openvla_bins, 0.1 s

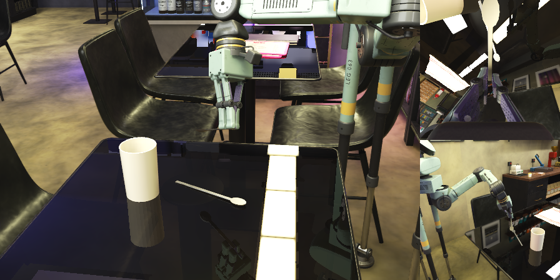R 45 -40 997, 0 100 -5, 79 3 61, 7. Camera 556, -3 -90 -42

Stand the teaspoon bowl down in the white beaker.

113 122 121 115 142 127 0
